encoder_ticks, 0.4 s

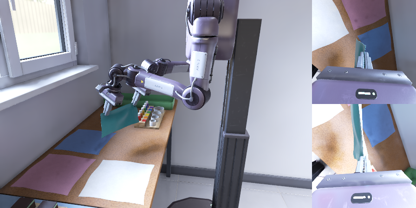R joints 1 25 -46 117 -2 -83 -9, 401 -56 223, 39 1 -92, 81 -47 34, 2. L joints -1 -1 -20 104 24 -82 56, 496 107 223, 34 -8 -94, 82 -47 34, 2. Torso joints 939. Base. Camera 114 1046 606, 14 -93 -33, -99 -15 1
2064,2329,1519,3374,2027,1098,1950,2,2037,2040,1819,3228,2321,1116,2691,2,939,0,0,2048

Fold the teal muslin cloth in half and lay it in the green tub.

2061,2325,1527,3371,2024,1100,1945,3,2042,2040,1818,3221,2322,1117,2692,2,939,15,-12,2013
